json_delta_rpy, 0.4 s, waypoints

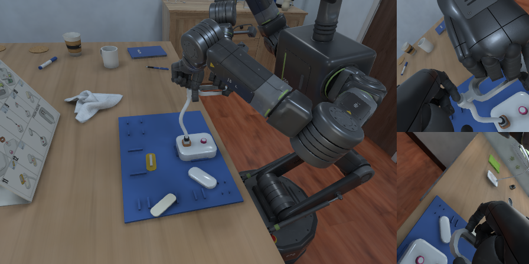R 399 49 238, 17 0 -98, 0 100 0, 25, tips 16 20 106, 16 74 107, 7 45 63, -10 43 56, -22 42 51. L 496 73 248, 1 -3 -100, 2 100 -3, 23, tips 16 -20 107, 17 -72 106, 6 -43 75, -10 -40 66, -21 -40 59. Base. Camera 679 696 626, -26 -74 -62, -96 27 8

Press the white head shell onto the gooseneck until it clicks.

{"right": {"position": {"x": 0.6, "y": 1.4, "z": 1.3}, "rotation": {"roll": -0.3, "pitch": 0.3, "yaw": 0.0}, "grip": 0.23, "thumb": {"thumb_x": 0.2, "thumb_y": 0.3, "thumb_z": 0.1}, "index": {"index_x": 0.0, "index_y": -0.7, "index_z": 0.1}, "middle": {"middle_x": 0.0, "middle_y": 0.1, "middle_z": 0.0}, "ring": {"ring_x": 0.2, "ring_y": -0.5, "ring_z": 0.1}, "little": {"little_x": 0.9, "little_y": -1.4, "little_z": 1.4}}, "left": {"position": {"x": -0.4, "y": 1.2, "z": -4.7}, "rotation": {"roll": 1.4, "pitch": 0.5, "yaw": -0.5}, "grip": 0.29, "thumb": {"thumb_x": 0.1, "thumb_y": -0.1, "thumb_z": -0.1}, "index": {"index_x": -2.1, "index_y": -9.6, "index_z": 7.5}, "middle": {"middle_x": 0.0, "middle_y": 0.0, "middle_z": 0.1}, "ring": {"ring_x": -0.1, "ring_y": -0.8, "ring_z": -1.0}, "little": {"little_x": -0.6, "little_y": -0.1, "little_z": 0.2}}, "base": {"forward": 0.2, "left": -0.4, "turn_left": 0.0}}
